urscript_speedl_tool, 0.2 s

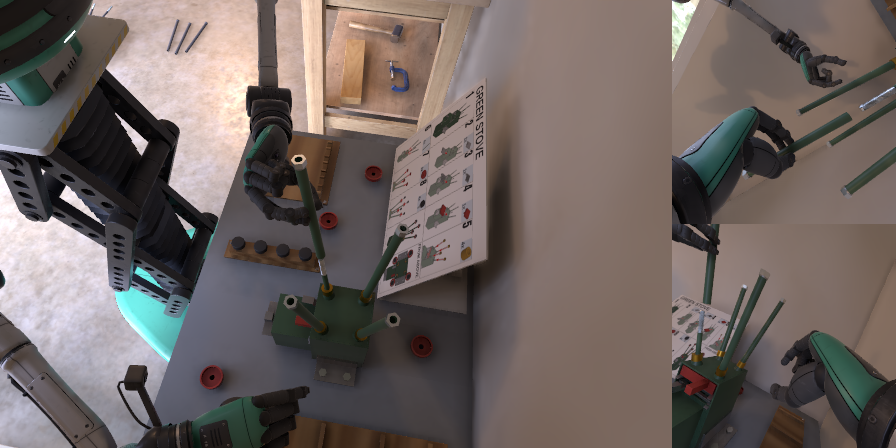R -53 653 89, 66 64 39, 69 -72 3, 20, tips 15 23 124, 15 71 125, 7 43 74, -10 40 66, -21 39 60. L -31 494 303, 72 -13 -68, 69 4 72, 9, tips 16 -33 124, 24 -57 126, 7 -58 125, -10 -43 56, -22 -41 51. Base. Camera 883, 2 87 49, 100 -2 0

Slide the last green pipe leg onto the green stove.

speedl(in_tool([0.000, 0.000, 0.000, 0.00, 0.00, 0.00]), a=5) # right
rq_move(202) # right
set_thumb([0.000, 0.000, 0.000]) # right
set_index([0.000, 0.000, 0.000]) # right
set_middle([0.000, 0.000, 0.000]) # right
set_ring([0.000, 0.000, 0.000]) # right
set_little([0.000, 0.000, 0.000]) # right
speedl(in_tool([0.006, 0.000, -0.004, 0.00, 0.00, 0.00]), a=5) # left
rq_move(255) # left
set_thumb([0.000, 0.000, 0.000]) # left
set_index([0.000, 0.000, 0.000]) # left
set_middle([0.000, 0.000, 0.000]) # left
set_ring([0.000, 0.000, 0.000]) # left
set_little([0.000, 0.000, 0.000]) # left
set_base([0.000, 0.000, 0.00])
